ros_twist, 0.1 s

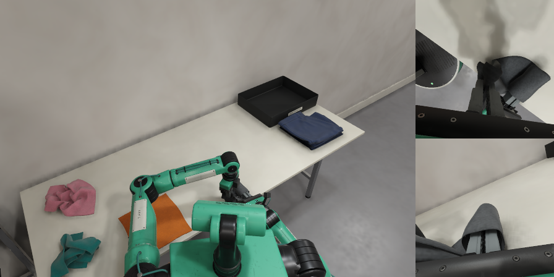R 590 -180 878, 90 43 -1, 42 -88 -23, 4. L 517 -101 958, 0 0 -100, 81 -59 0, 7. Base. Camera -327 80 2039, 75 -8 -65, -14 -99 -3

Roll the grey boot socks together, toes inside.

right_twist: {linear: {x: -0.004, y: -0.001, z: -0.001}, angular: {x: -0.10, y: -0.09, z: 0.01}}
right_gripper: {position: 0.000}
left_twist: {linear: {x: 0.000, y: 0.000, z: 0.000}, angular: {x: 0.00, y: 0.00, z: 0.00}}
left_gripper: {position: 0.006}
cmd_vel: {linear: {x: 0.000, y: 0.000}, angular: {z: 0.00}}
